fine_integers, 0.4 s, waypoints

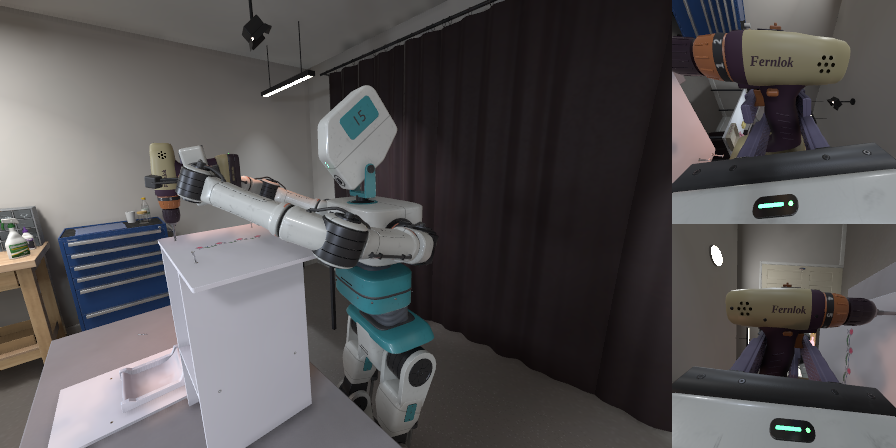R 562 -40 681, 4 100 0, -10 1 -99, 60. L 528 -81 695, -7 -99 10, 17 8 98, 47. Base. Camera 537 785 703, -41 -88 -22, -90 43 -3
56158,-4037,68107,-15652,1107,497,6033,52758,-8106,69475,14757,673,-1903,4663,0,0,0

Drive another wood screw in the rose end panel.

56551,-3938,66889,-15703,1332,607,5066,52683,-8021,69044,14874,742,-2040,3687,-17,1,0
